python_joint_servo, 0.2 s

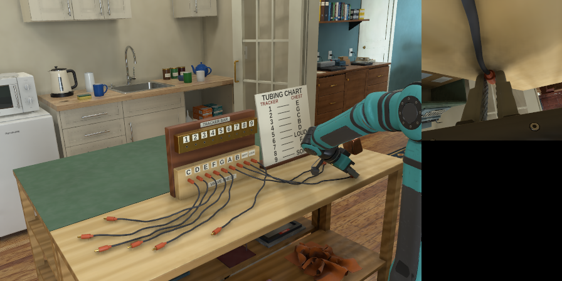R joints 87 -3 121 -53 68 108, -77 -544 17, -74 -11 -67, 15 -99 0, 12. Base. Camera 610 638 568, -13 -95 -30, -99 14 -4
arm.servo_j([1.520, -0.053, 2.115, -0.925, 1.183, 1.892])
arm.gripper.move(0.012)
base.move(0.000, 0.000, 0.000)

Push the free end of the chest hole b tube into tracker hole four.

arm.servo_j([1.515, -0.064, 2.104, -0.920, 1.195, 1.871])
arm.gripper.move(0.000)
